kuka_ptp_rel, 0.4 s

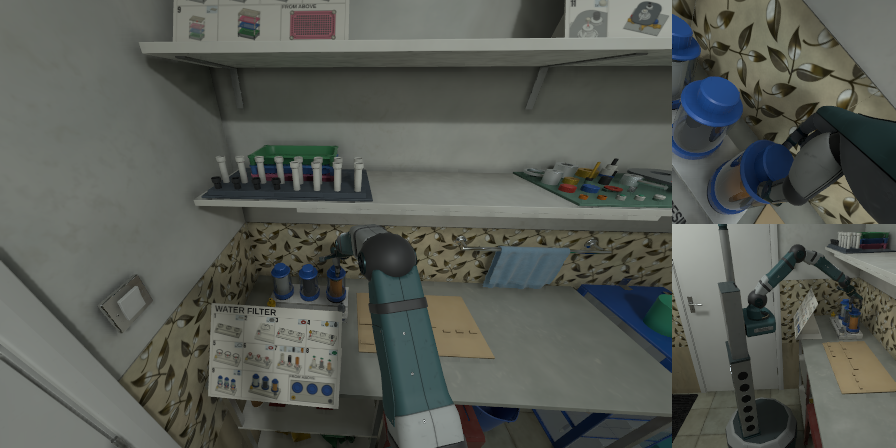R joints 5 40 86 17 0, 727 -48 204, 0 0 -100, 100 -10 0, 34, tips 17 13 124, 13 79 126, 6 45 69. Torso joints 731. Base. Camera 27 149 847, 83 -23 -50, -27 -96 0

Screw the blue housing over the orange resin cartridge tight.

PTP_REL {A1 -0.02, A2 0.11, A3 0.00, A4 -0.10, A5 0.02}
GRIP(19.2)
SET_thumb({thumb_x -22.3, thumb_y 11.8, thumb_z -0.8})
SET_index({index_x 21.2, index_y -10.8, index_z 0.2})
